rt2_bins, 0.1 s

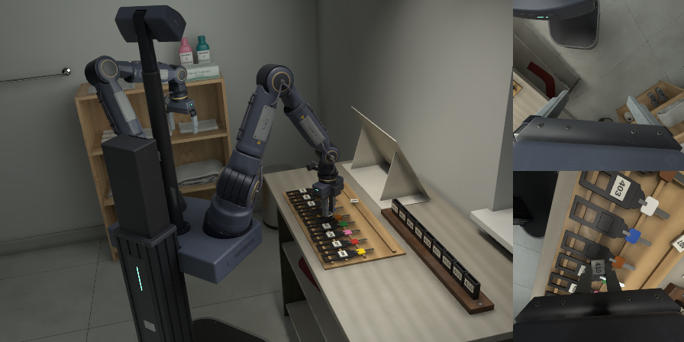R 335 -378 60, 0 0 -100, 96 -28 0, 23. L 357 266 272, 0 0 -100, 0 100 0, 110. Base. Camera -1050 -1055 955, 74 52 -43, 54 -84 -8

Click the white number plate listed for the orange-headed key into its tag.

0 128 132 128 128 128 105 255 128 128 128 128 128 128 0 128 128 128
